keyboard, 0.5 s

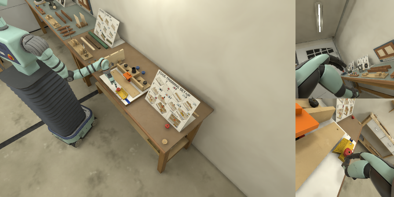R -318 1107 1013, -7 99 11, 53 13 -84, 0, tips 27 65 79, 25 92 102, 5 34 54. L -1365 930 1527, 23 61 76, 27 71 -65, 60, tips 12 -3 104, 18 -76 105, 4 -76 105. Base. Camera 1182, 0 80 61, 100 0 0

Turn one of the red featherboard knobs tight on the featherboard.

R> d32 f1 s20 L> w1
